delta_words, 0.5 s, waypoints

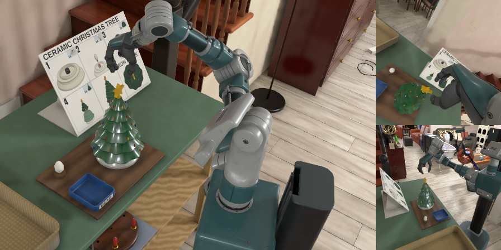R -106 734 1064, 0 100 0, -84 0 54, 37, tips 15 20 124, 24 71 125, 6 73 125, -10 40 66, -22 39 59. Camera 1075, 7 65 76, 99 -11 0

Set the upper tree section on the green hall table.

R down 3 near 1 tipaway 0 close 5t500505500i500496500m500495500r500501500l500501500
